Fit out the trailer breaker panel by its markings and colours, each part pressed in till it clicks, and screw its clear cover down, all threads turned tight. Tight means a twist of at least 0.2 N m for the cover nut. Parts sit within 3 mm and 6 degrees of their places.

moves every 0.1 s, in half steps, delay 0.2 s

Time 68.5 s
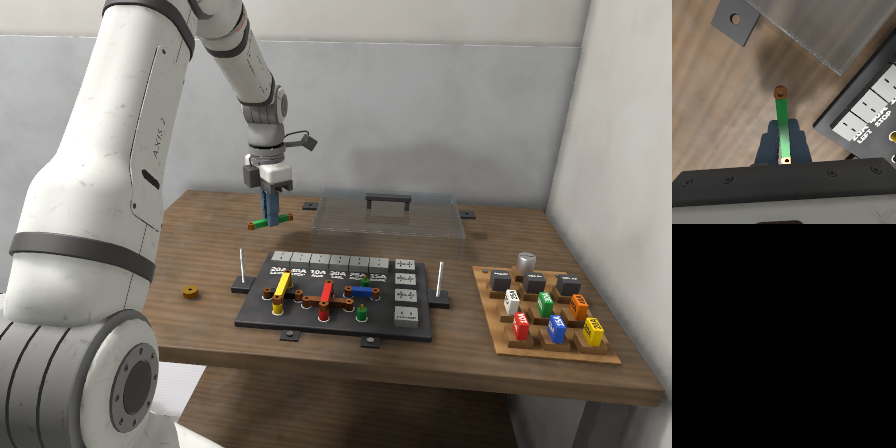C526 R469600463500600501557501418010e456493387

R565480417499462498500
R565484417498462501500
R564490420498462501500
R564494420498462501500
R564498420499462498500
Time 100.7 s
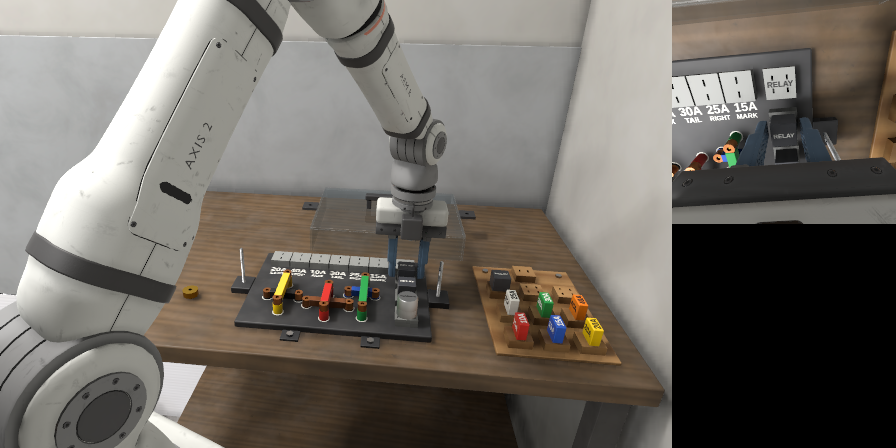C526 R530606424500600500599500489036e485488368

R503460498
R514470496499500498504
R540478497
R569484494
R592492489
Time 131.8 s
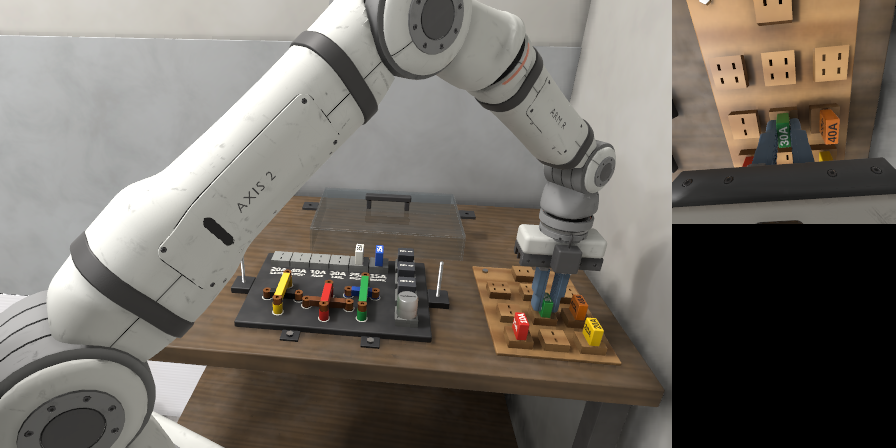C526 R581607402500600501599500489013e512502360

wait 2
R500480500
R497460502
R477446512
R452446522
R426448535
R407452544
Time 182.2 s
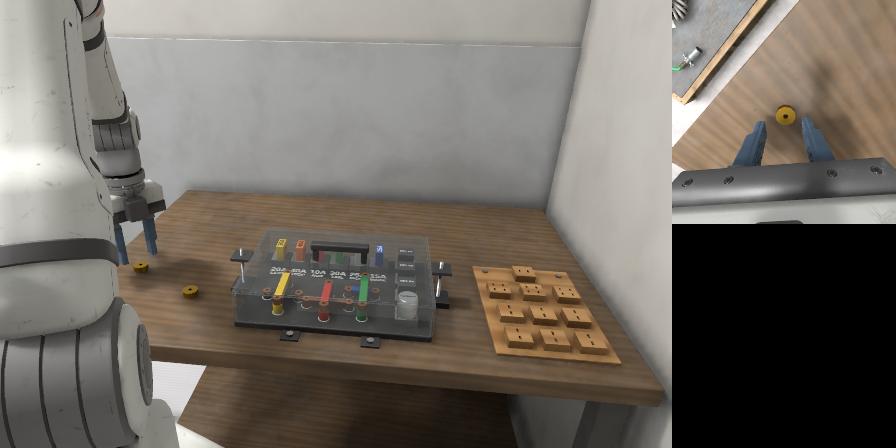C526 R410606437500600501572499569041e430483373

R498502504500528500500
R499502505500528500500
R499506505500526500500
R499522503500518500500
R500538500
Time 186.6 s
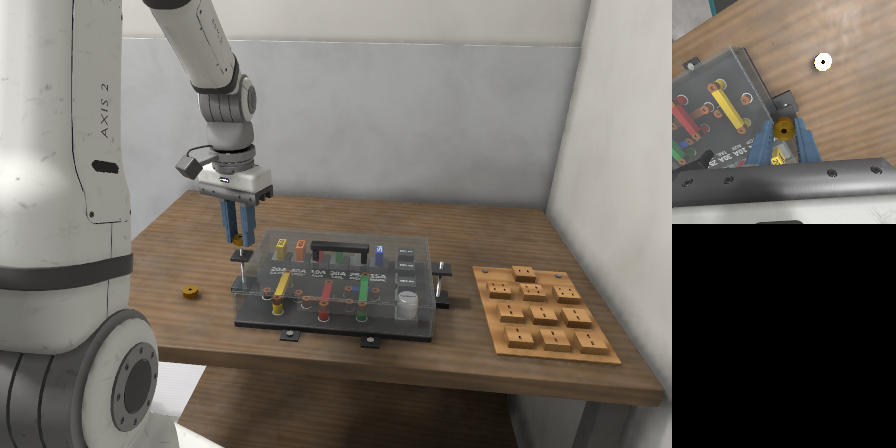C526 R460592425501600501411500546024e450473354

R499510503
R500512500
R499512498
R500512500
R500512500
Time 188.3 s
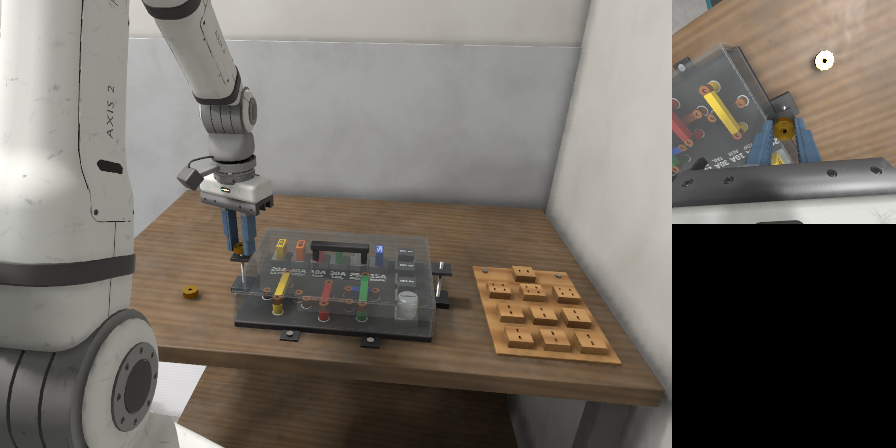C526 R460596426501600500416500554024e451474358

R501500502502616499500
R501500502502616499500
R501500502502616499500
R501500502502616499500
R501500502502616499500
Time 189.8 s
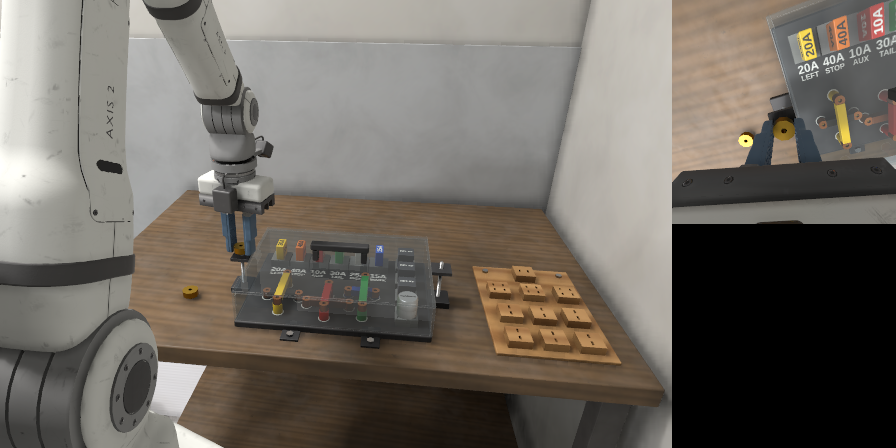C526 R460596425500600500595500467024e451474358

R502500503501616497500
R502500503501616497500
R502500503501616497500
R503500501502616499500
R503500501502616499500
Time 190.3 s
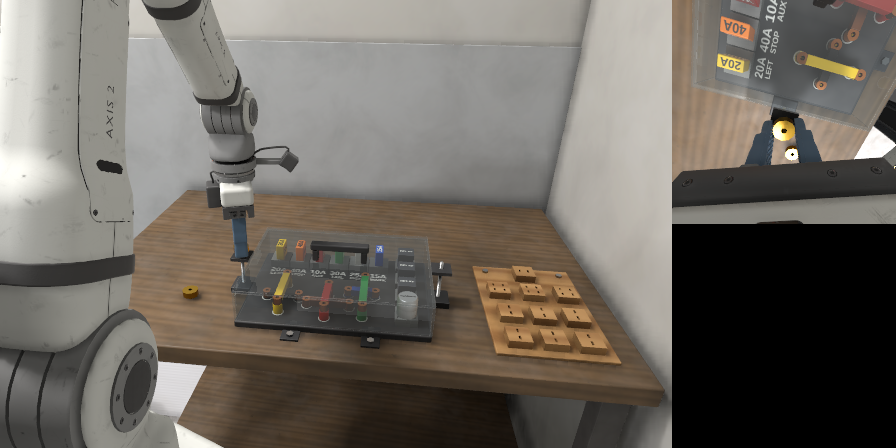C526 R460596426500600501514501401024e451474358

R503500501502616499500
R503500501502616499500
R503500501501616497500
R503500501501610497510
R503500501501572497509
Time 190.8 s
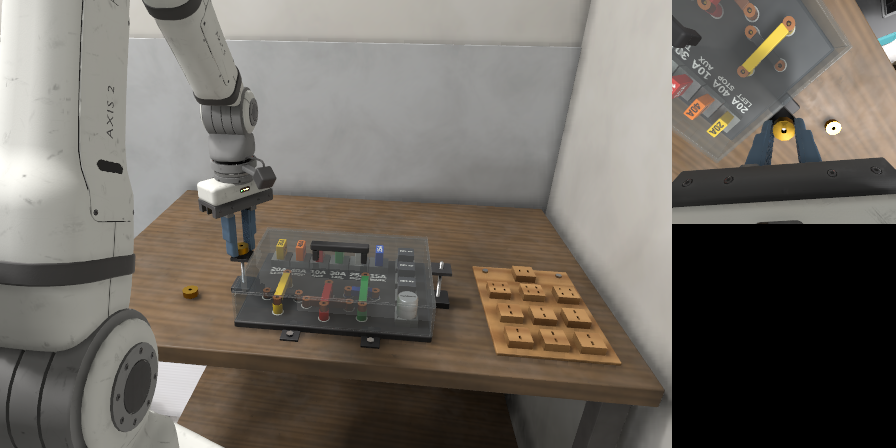C526 R460596426500600501424500435024e451474358

R503500501502530499500
hold
R500500500500500500500
hold
hold
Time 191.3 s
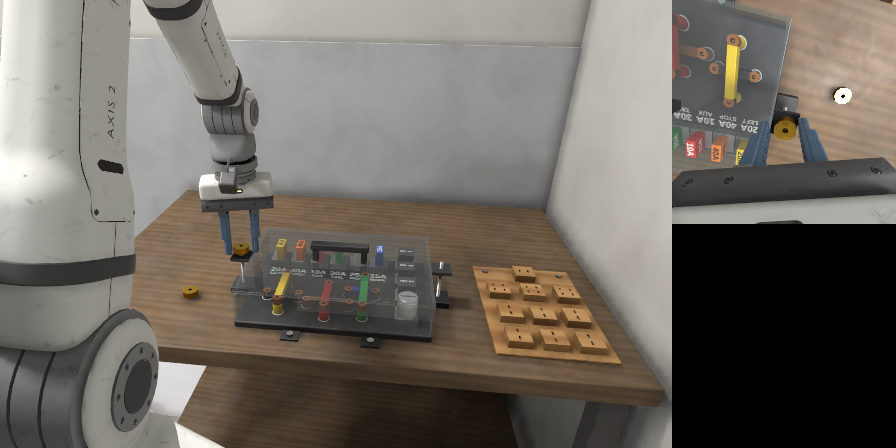C526 R460596426500600501402500482033e451474358

hold
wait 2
R500498500500456500500
R499498498500410500500
R499500498500384500500
R500500500500384500500
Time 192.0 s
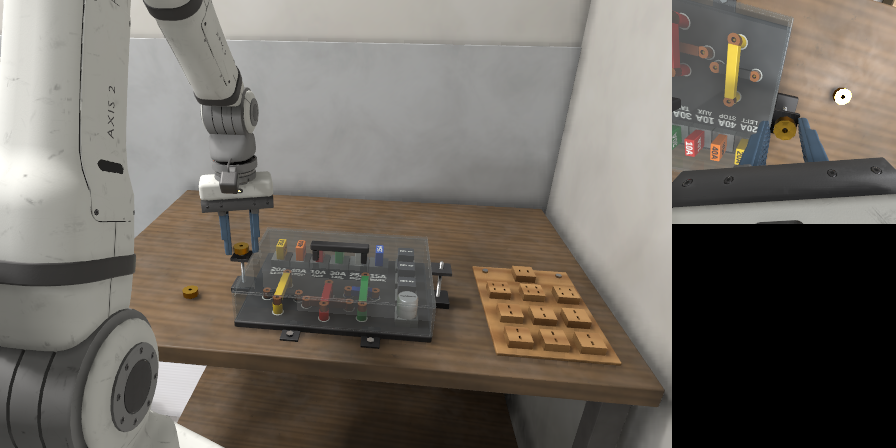C526 R460596426500600501404500473033e451474358

R500500500500384500500
R500500500500384500500
R500500500497382499500
R500500500497382499500
R500500500500384500500
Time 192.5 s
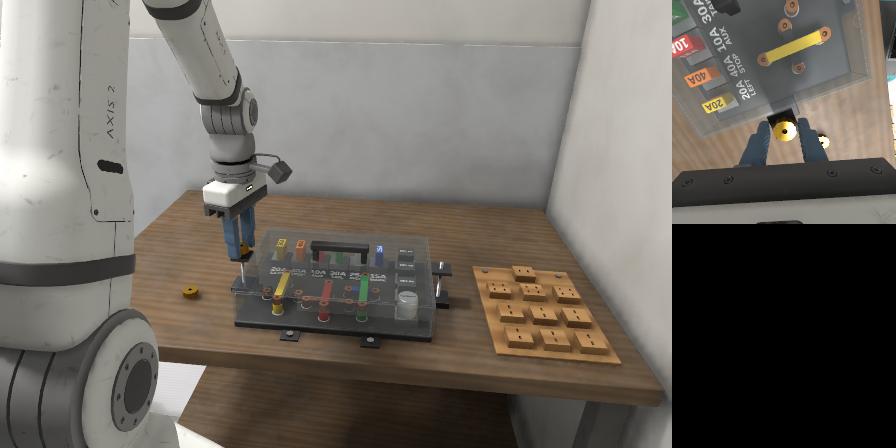C526 R460596426500600501471501404033e451474357

R500500500501384502500
R500498500500384500500
R500500500498384501500
R500500500498382501500
R502500499500382500500
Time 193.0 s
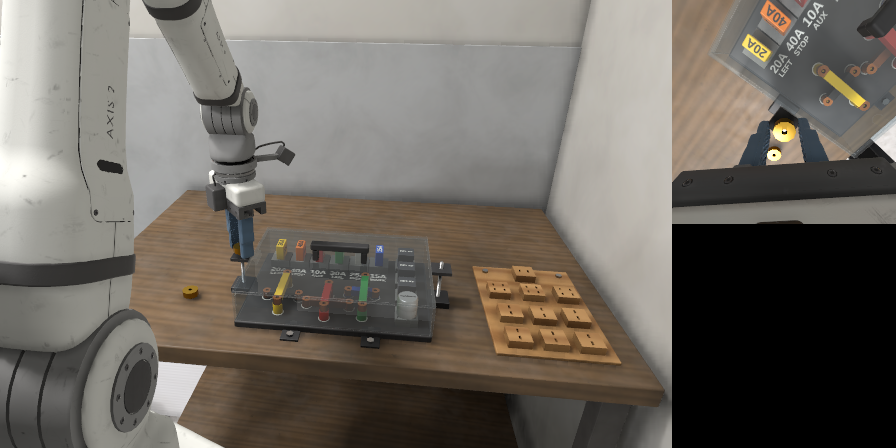C526 R460596426500600501565501424033e451474358

R500500500500384500500
R499498498500384500500
R500500500500384500500
R500500500500382500500
R500500500499382498500
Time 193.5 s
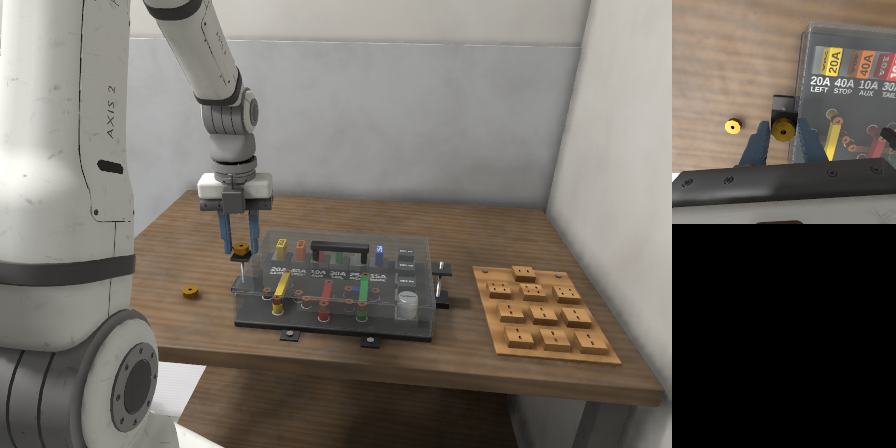C526 R460596426500600501600500505033e451474358

R500498500499384498500
R500500500500384500500
R500500500498384501500
R500500500498382501500
R500498500500382500500
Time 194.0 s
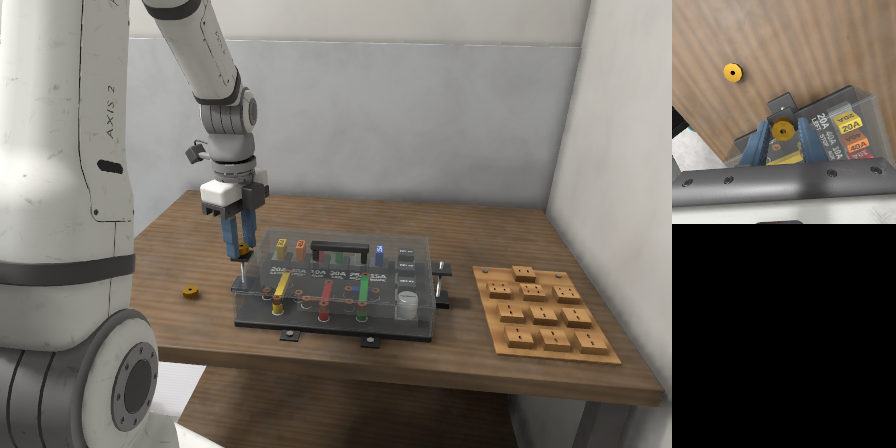C526 R460596426501600501540499592033e451474358

R500500500500384500500
R500500500500384500500
R500500500500384500500
R500498500500390500500
R499500498500428500500
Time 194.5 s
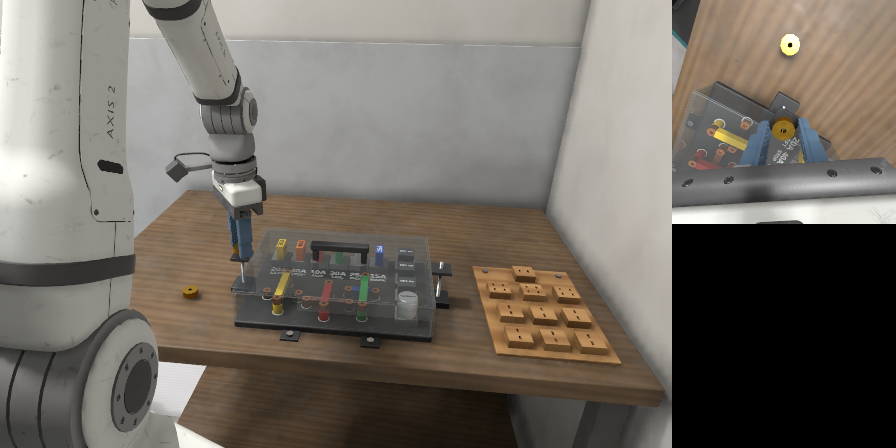C526 R460596426501600501443500582033e451474358

R500500500500470500500
hold
hold
hold
R500500500500500500482
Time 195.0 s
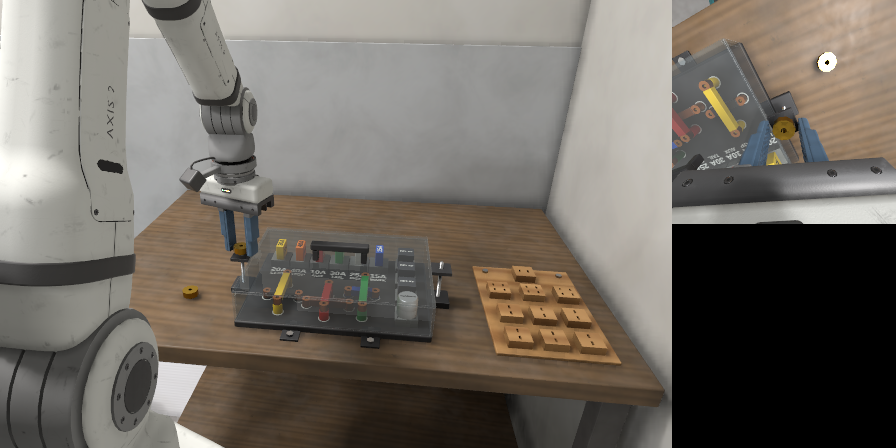C526 R460596426501600501410500543033e451474358

hold
hold
hold
R500500500500524500500
R500500500500566500500
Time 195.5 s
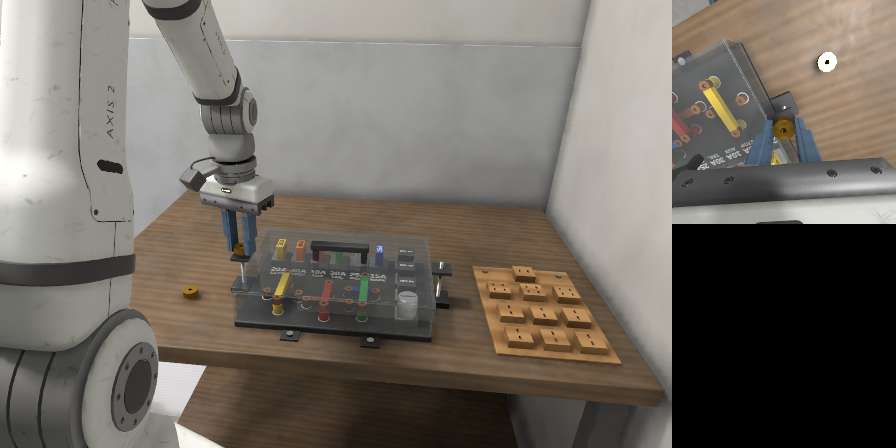C526 R460596426501600501410500543024e451474358

R500500500500602500500
R500500500500616500500
R500500500500618500500
R498500501500616500500
R498500501502616499500
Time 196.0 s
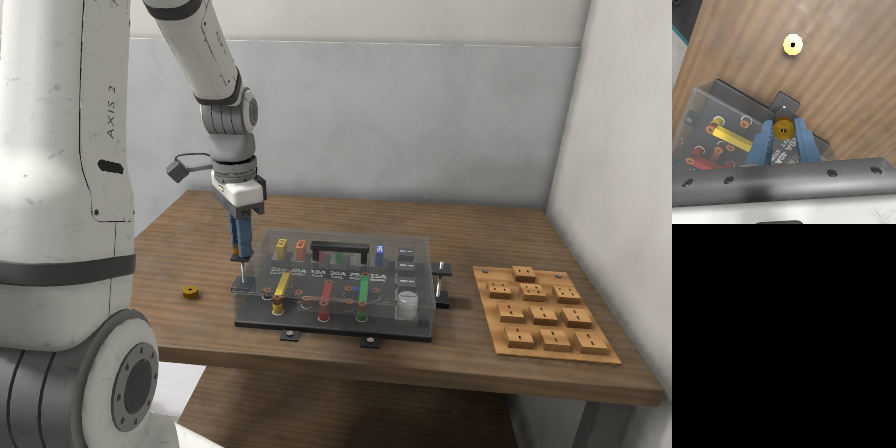C526 R460596426501600500458500591024e451474358

R498500501502616499500
R498500501502618499500
R499500503502618499500
R499500503502618499500
R499500503502616499500
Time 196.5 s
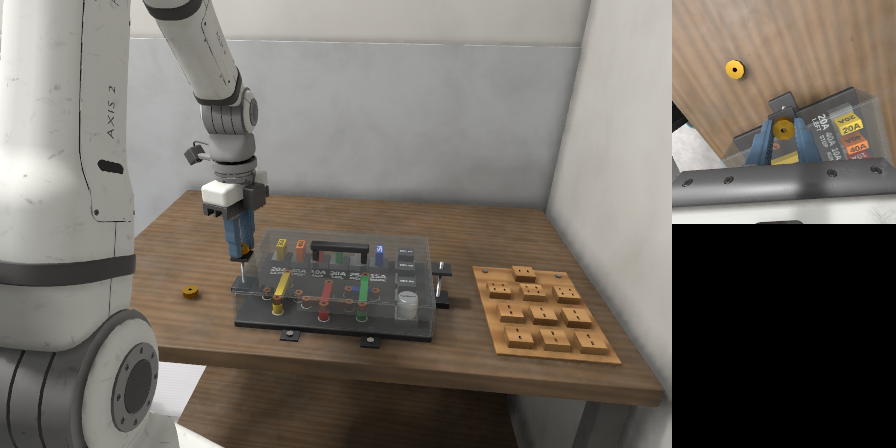C526 R460596425501600500554500584024e451474358

R500500504502616499500
R500500504502616499500
R500500504502618499500
R500500504502618499500
R502500503501618497500
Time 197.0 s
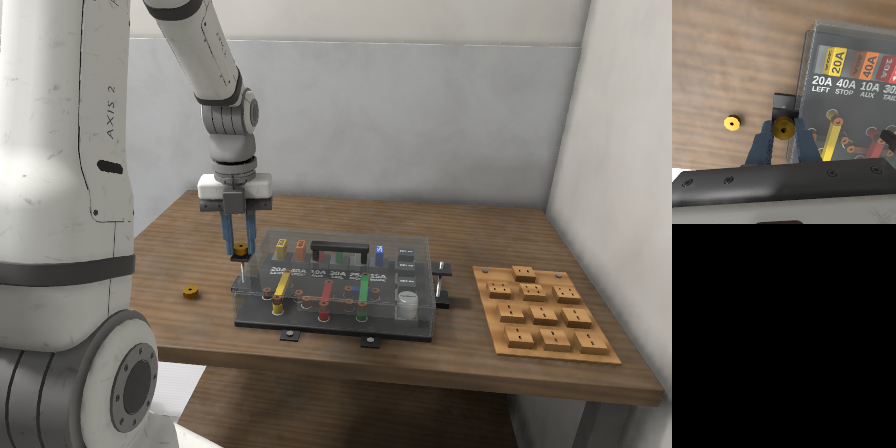C526 R460596425500600500600500499024e451474358

R502500503501616497500
R502500503501616497500
R502500503501616497500
R504500502501618497500
R504500502501618497500
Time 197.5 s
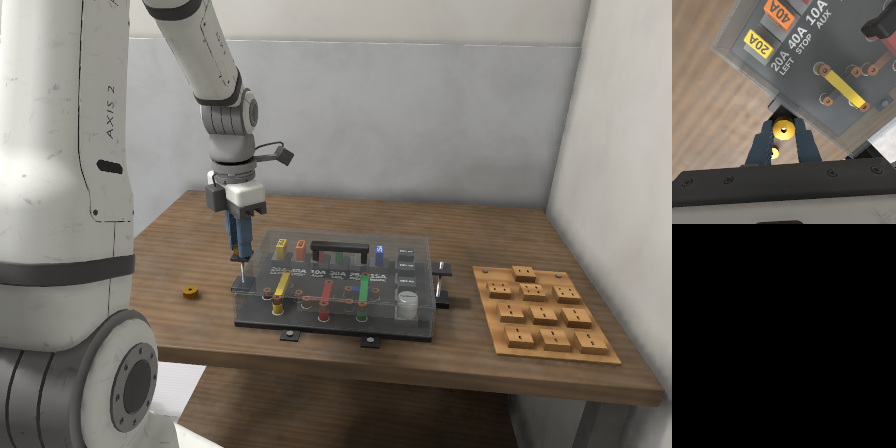C526 R460596425500600500552501415024e451474358

R504500502501618497500
R504500502501616497500
R504500502501616497500
R503500501502616499500
R503500501502618499500
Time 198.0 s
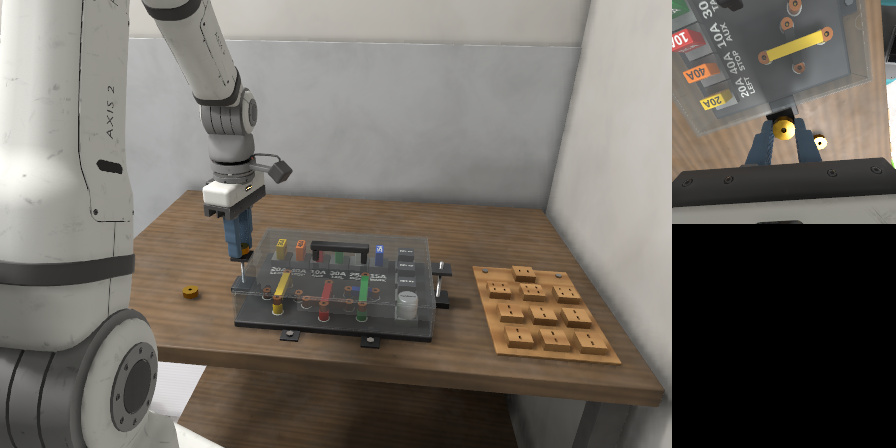C526 R460596426500600500456500410024e451474358

R503500501501618497500
R503500501501594497510
R502500499499550498509
hold
hold
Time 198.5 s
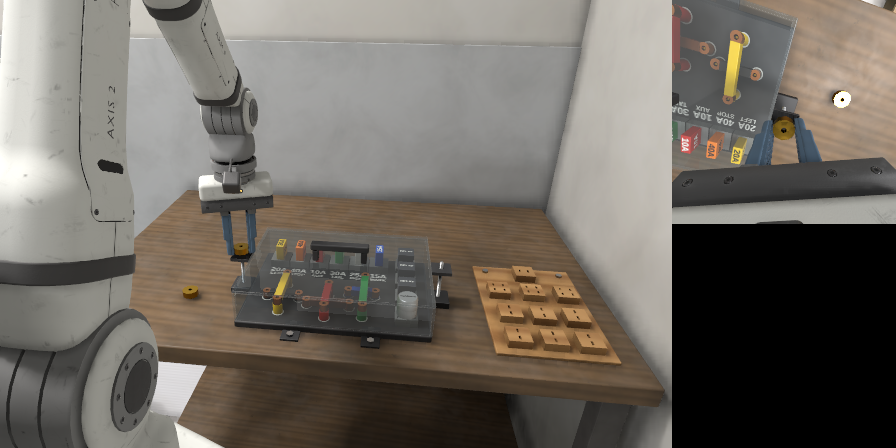C526 R460596426500600501402500480024e451474358

hold
R500500500502500499500
hold
hold
hold
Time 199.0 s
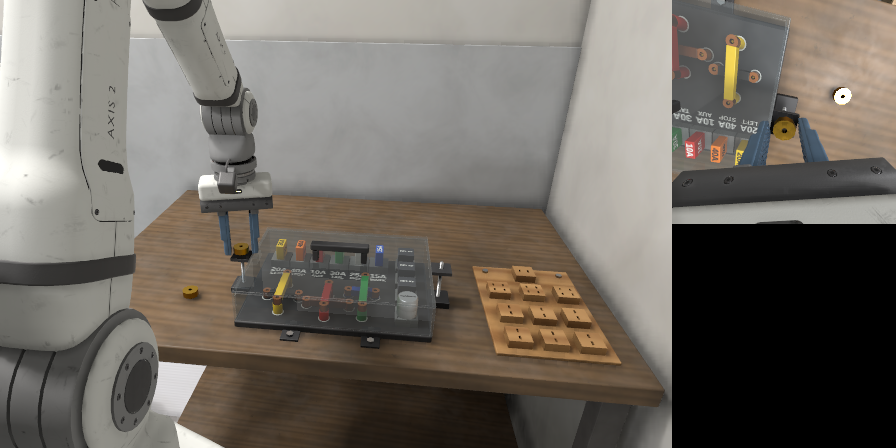C526 R460596426501600501402501482033e451474358

hold
R500498500500454500500
R500498500500410500500
R500500500498384501500
R500500500498384501500
R500500500498384501500
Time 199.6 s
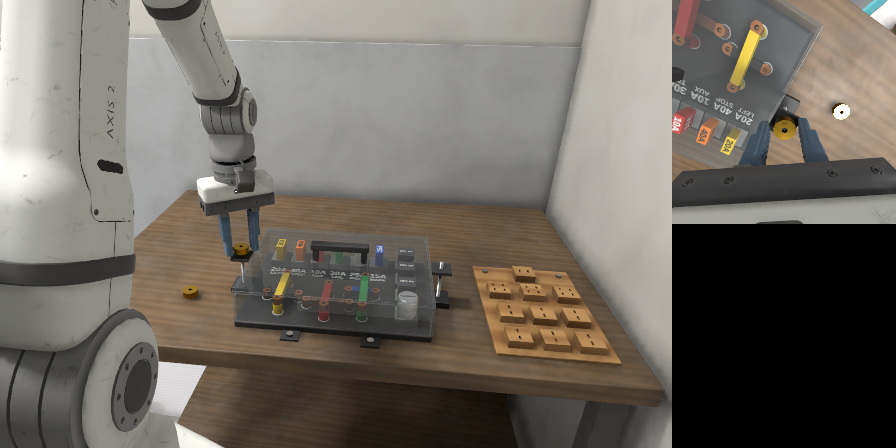C526 R460596426501600501416501446033e451474358

R500500500500384500500
R500500500500382500500
R500500500500382500500
R500498500498384501500
R502500499498384501500
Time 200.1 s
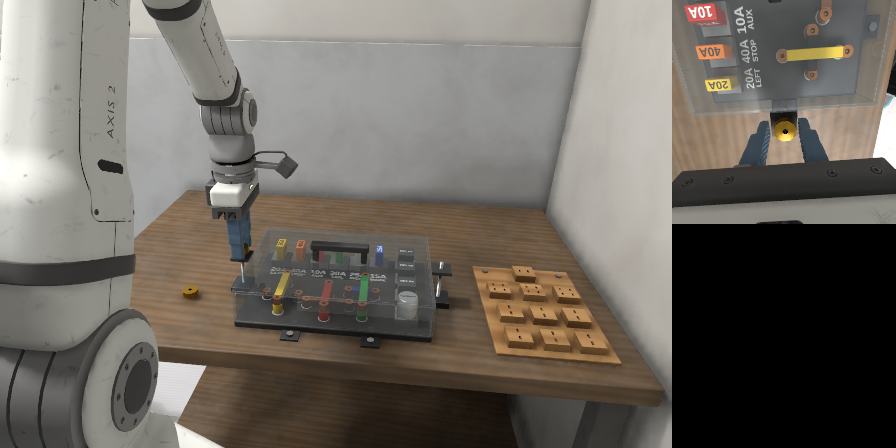C526 R460596426501600501501501400033e451474358

R500500500500384500500
R500500500500384500500
R499498498500382500500
R500500500498382501500
R500500500498384501500
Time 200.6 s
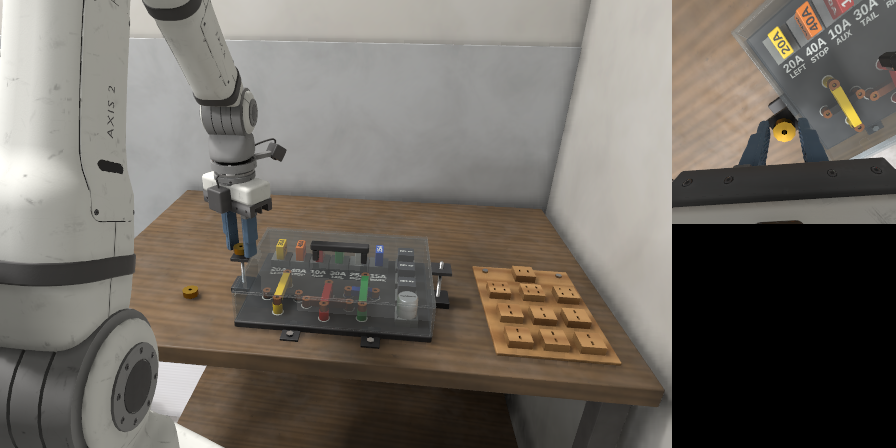C526 R460596426501600501585500447033e451474358

R500500500500384500500
R500500500500384500500
R500500500500382500500
R500500500500382500500
R500500500500384500500
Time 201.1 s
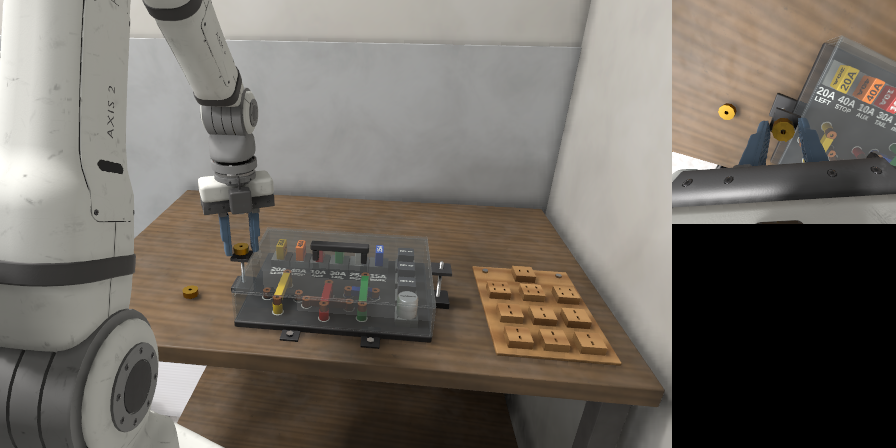C526 R460596426500600501590499544033e451474358

R502498499500384500500
R500500500500384500500
R500500500500384500500
R499500498499382498500
R500498500499382498500
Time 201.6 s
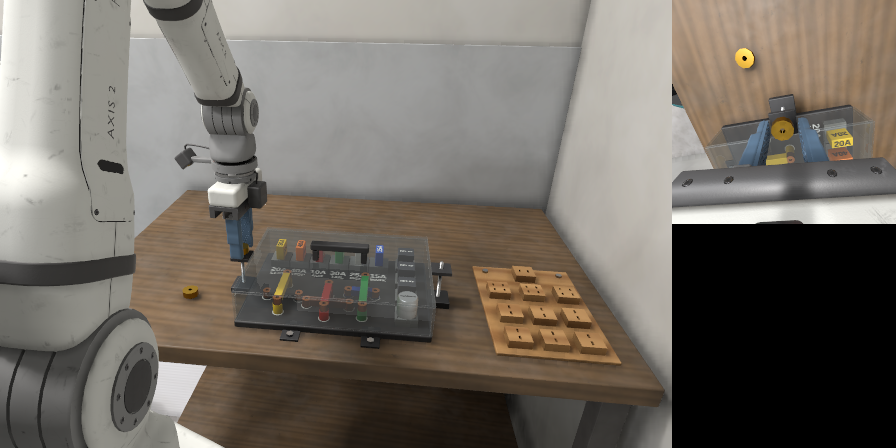C526 R460596426500600501511499599033e451474358

R500498500498384501500
R500500500498384501500
R500500500500390500500
R500500500500428500500
R500500500500470500500
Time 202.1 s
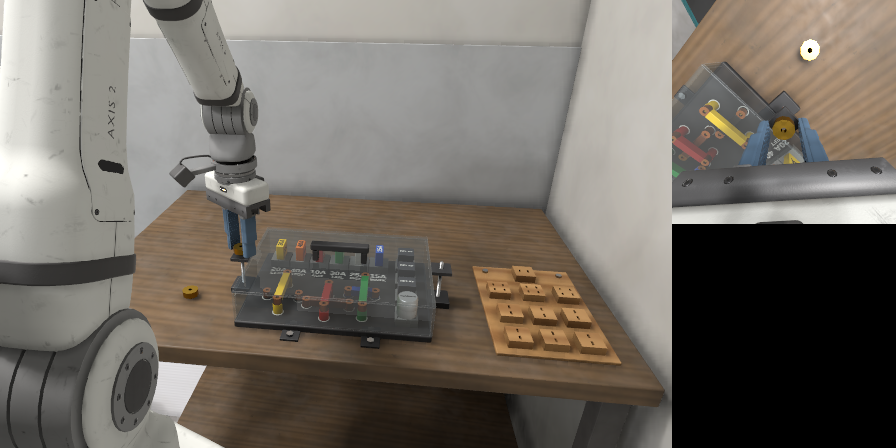C526 R460596426501600500422500562033e451474358

hold
R500500500
hold
R500498500500500500482
hold
R500500500
hold
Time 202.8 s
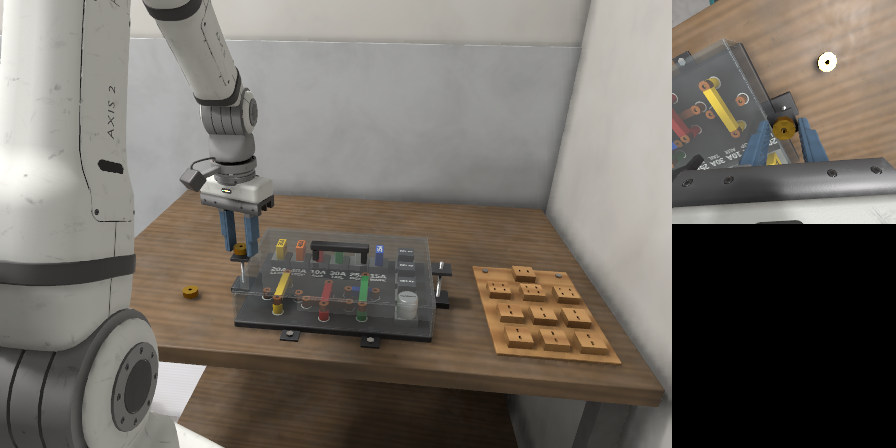C526 R460596426501600500410500543033e451474358

hold
hold
R500500500500524500500
R500500500500568500500
R500500500500602500500
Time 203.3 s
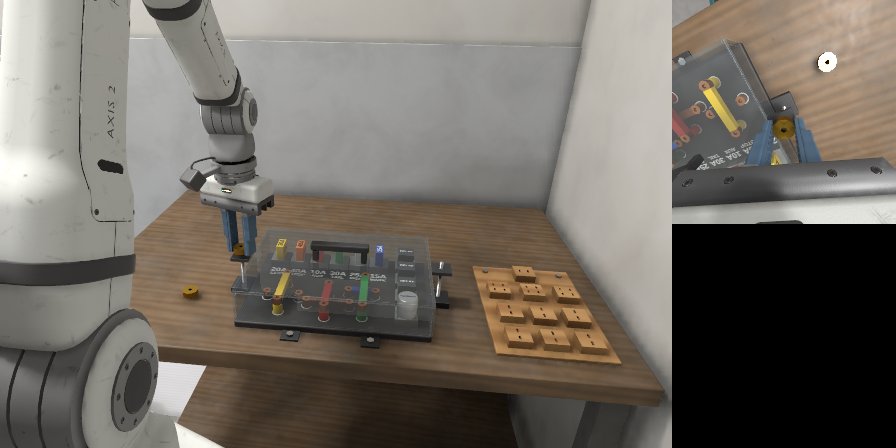C526 R460596426501600501410500544024e451474358

R500500500502614499500
R500500500502616499500
R498500501502618499500
R498500501502618499500
R498500501502616499500
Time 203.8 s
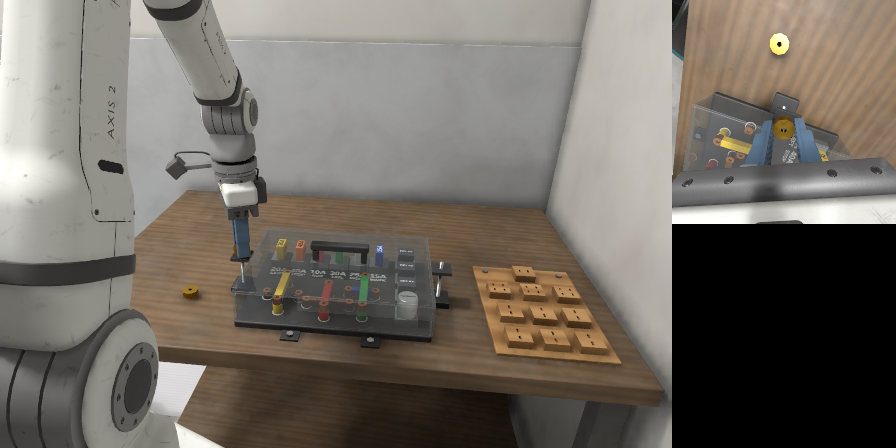C526 R460596426501600500477500597024e451474358

R498500501502616499500
R499500503503616501500
R499500503502618499500
R499500503502618499500
R500500504502618499500
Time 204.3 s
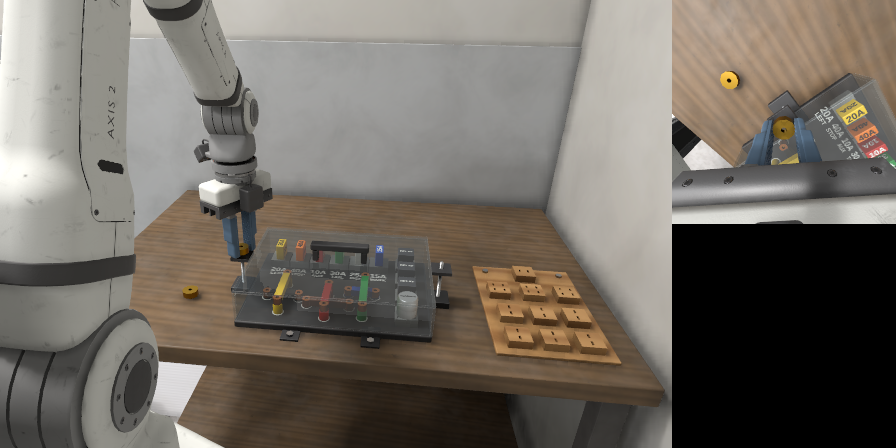C526 R460596425500600500570500572024e451474358

R500500504502616499500
R500500504503616498500
R500500504502616496500
R502500503501618497500
R503500505502618499500
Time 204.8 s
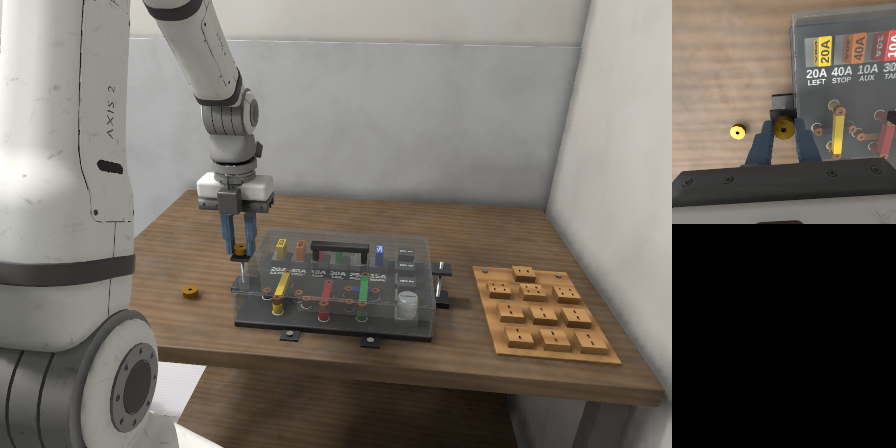C526 R460596425500600500598500479024e451474358

R503500505502618499500
R503500505502616499500
R504500502501616497500
R504500502501616497500
R504500502501618497500
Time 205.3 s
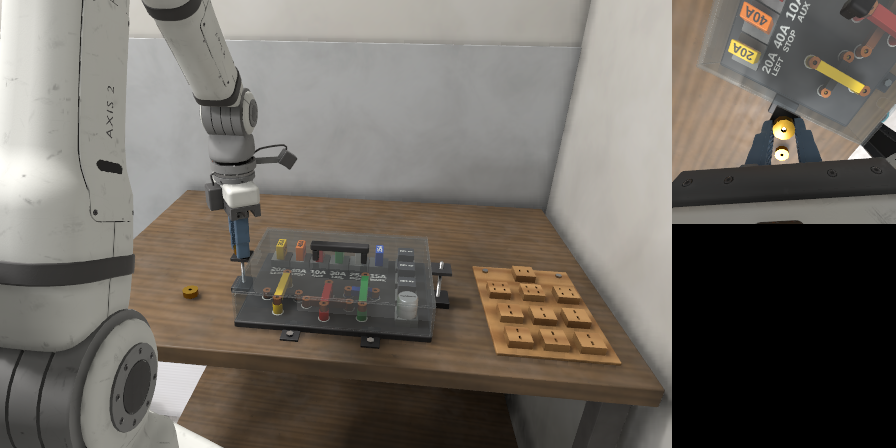C526 R460596425500600500543500410024e451474358

R504500502502618499500
R504500502502618499500
R504500500501616497500
R504500500501616497500
R504500500501616497500
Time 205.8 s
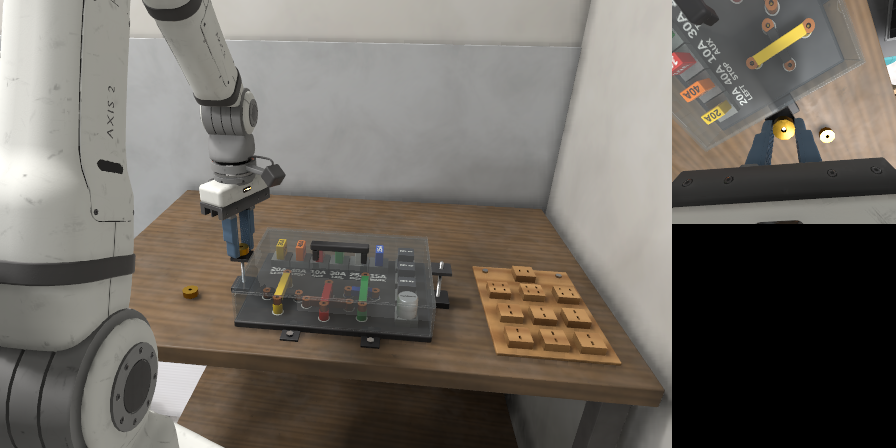C526 R460596426500600500438500421024e451474358

R503500501501594497510
R502500499501550497509
R502500499501516497500
hold
hold
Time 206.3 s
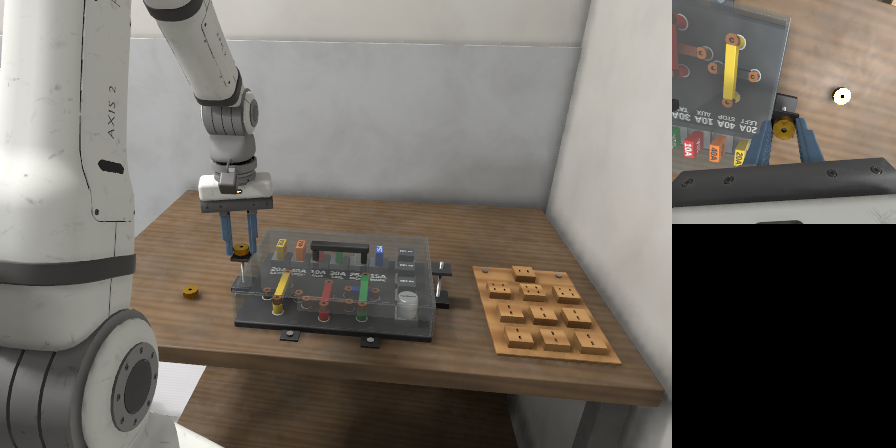C526 R460596426500600501402500482032e451474358

hold
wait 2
R500500500500454500500
R500500500498410501500
R500500500498386501500
R500500500498384501500
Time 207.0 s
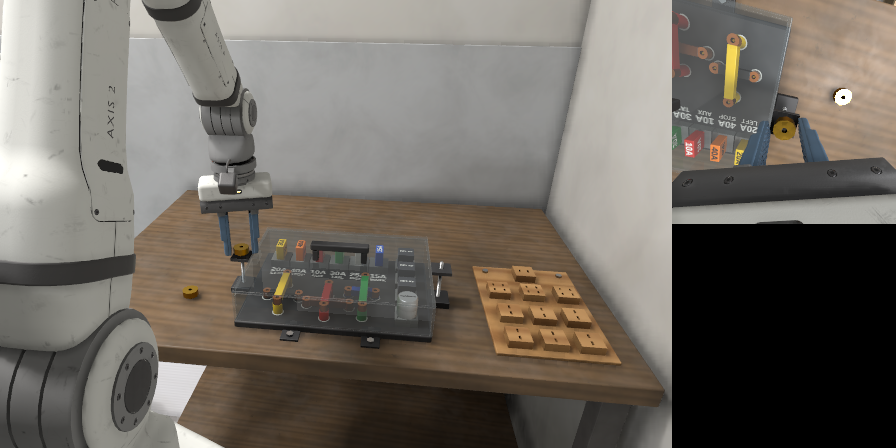C526 R460597426501600501404501473033e451474358

R500500500500382500500
R500500500500382500500
R500500500500384500500
R500500500498384501500
R500498500498384501500
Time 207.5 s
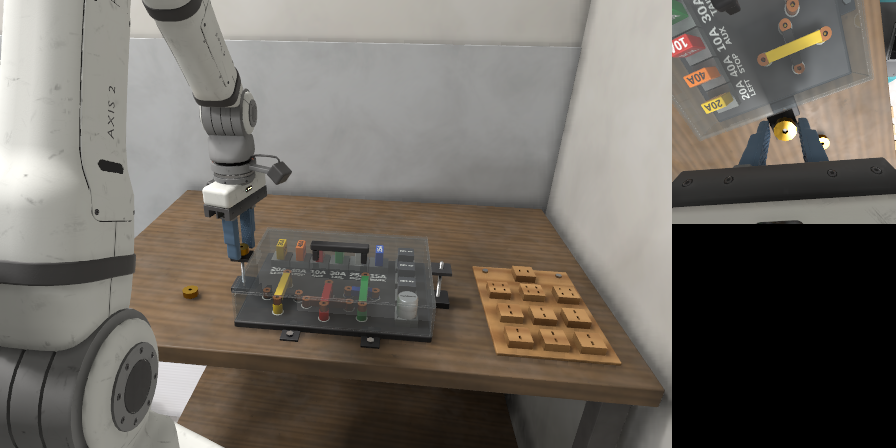C526 R460597426501600501471501404033e451474358

R500498500498384501500
R500500500500382500500
R502500499500382500500
R500500500500384500500
R500500500498384501500
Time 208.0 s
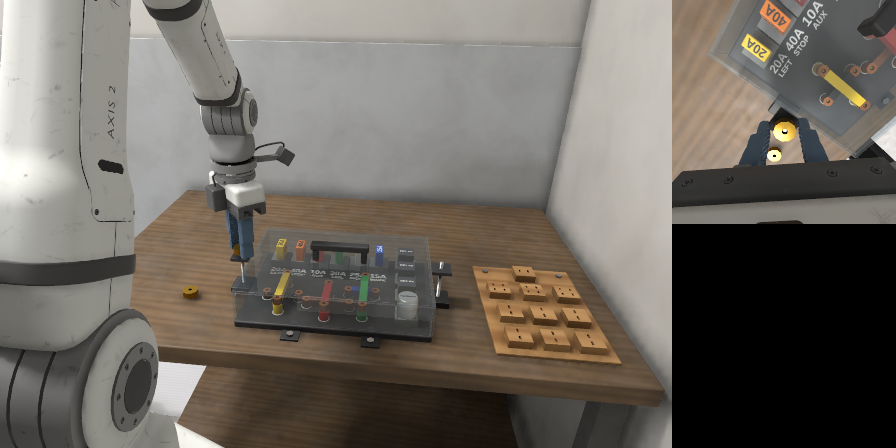C526 R460596426501600501565500424033e451474358

R500500500498384501500
R500500500500382500500
R500498500500382500500
R499498498500384500500
R500500500500384500500
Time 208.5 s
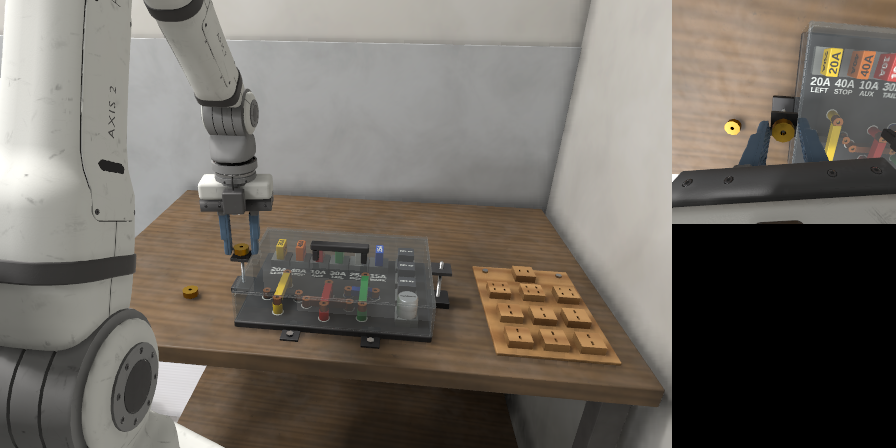C526 R460597426500600501599500515033e451474358

R500500500500384500500
R500500500500382500500
R500500500500384500500
R502500499500384500500
R500500500499384498500
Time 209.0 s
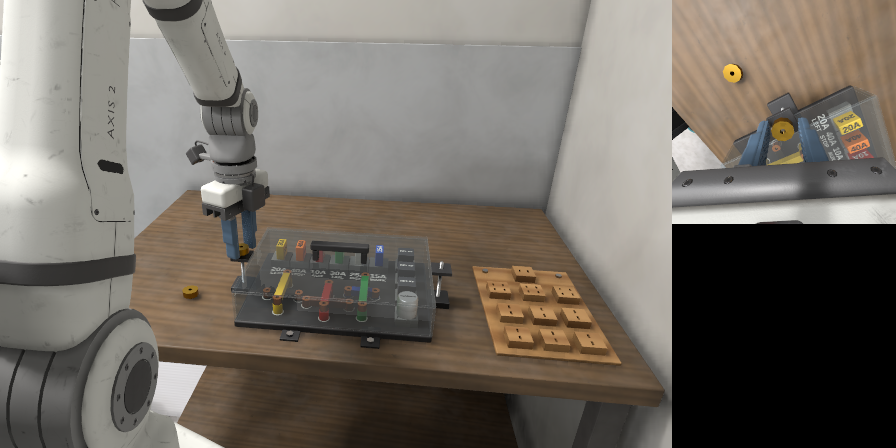C526 R460596426500600501540499592033e451474358

R500500500499382498500
R500500500498382501500
R500500500498384501500
R500500500500392500500
R499498498500428500500
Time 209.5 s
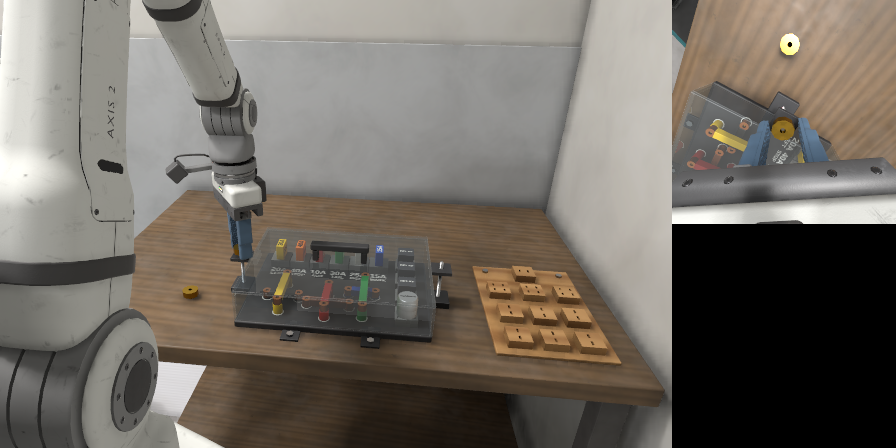C526 R460597426501600501443500582033e451474358

R499498498500468500500
hold
hold
hold
R502500499500502500482
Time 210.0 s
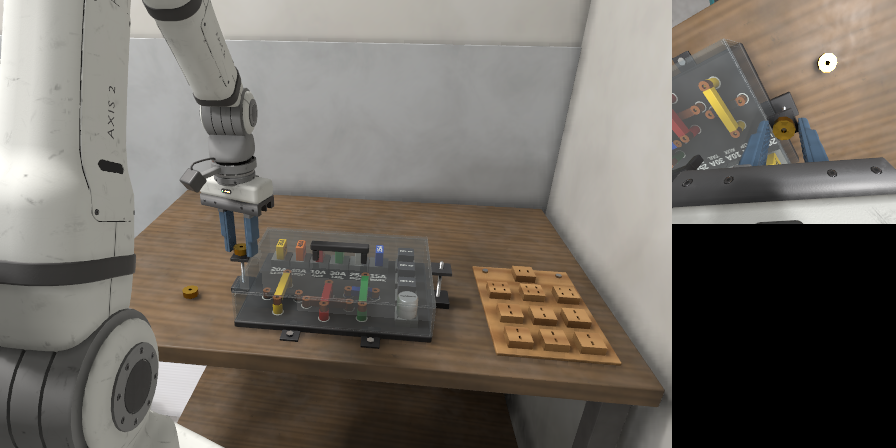C526 R460596426501600501410500543033e451474358

hold
R500500500
hold
hold
hold
R500500500500524500500
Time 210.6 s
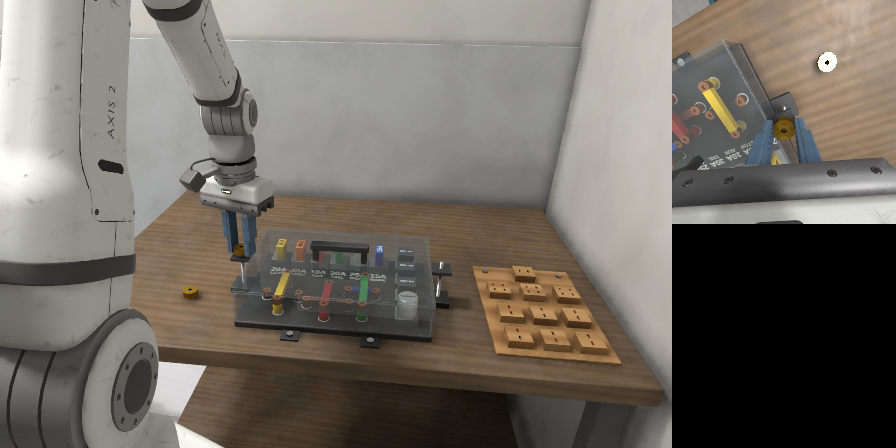C526 R460597426501600501410500544024e451474358

R500500500500566500500
R500500500500600500500
R500500500500614500500
R500500500502618499500
R500500500502618499500
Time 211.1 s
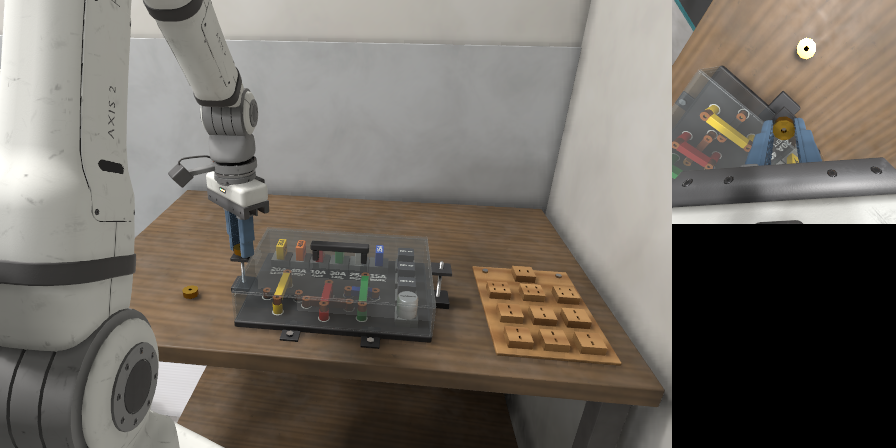C526 R460597426501600500433500574024e451474358

R498500501502616499500
R498500501502616499500
R499500503502618499500
R499500503502618499500
R499500503502618499500
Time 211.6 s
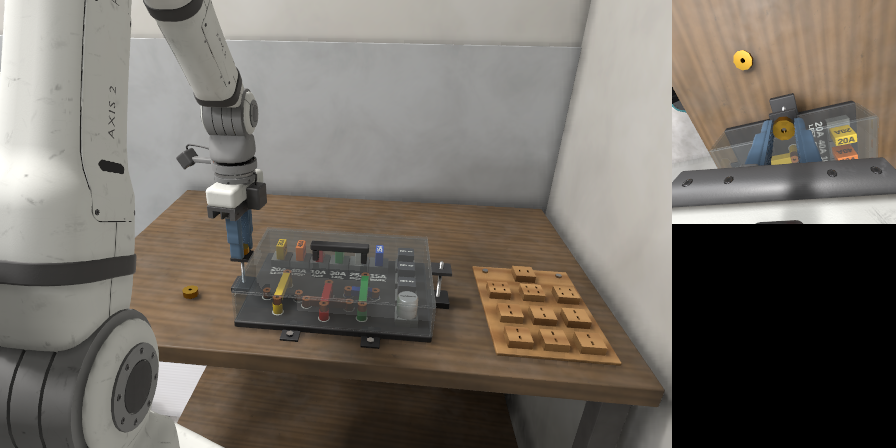C526 R460597426500600500536500593024e451474358

R499500503502616499500
R499500503502616499500
R500500504502616499500
R500500504502618499500
R500500504501618497500
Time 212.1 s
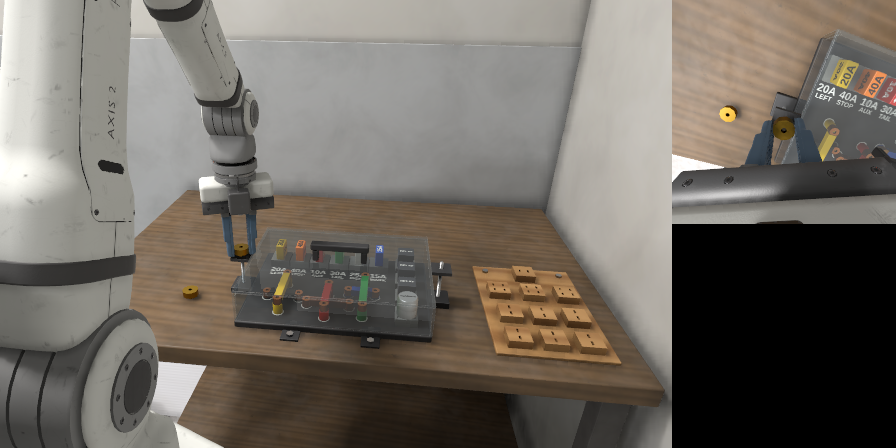C526 R460597425500600500598500519024e451474358

R502500503501618497500
R502500503501616497500
R502500503501616497500
R502500503501618497500
R504500502501618497500
